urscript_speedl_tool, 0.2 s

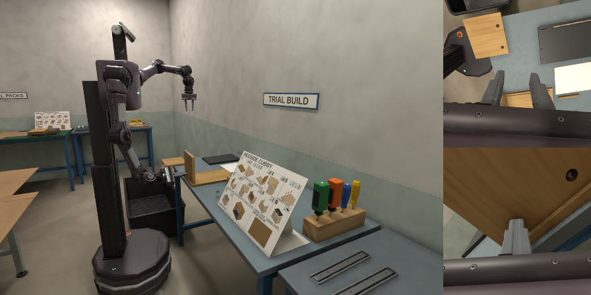R -241 516 1364, 91 0 41, 31 65 -70, 0. L -246 138 1753, 0 100 0, 99 0 16, 36. Base. Camera 556, 0 24 97, 100 0 0

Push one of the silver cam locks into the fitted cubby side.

speedl(in_tool([0.000, 0.001, -0.101, 0.00, 0.00, 0.00]), a=5) # right
rq_move(185) # right
speedl(in_tool([0.000, 0.000, 0.000, 0.00, 0.00, 0.00]), a=5) # left
rq_move(172) # left
set_base([0.000, 0.000, 0.00])
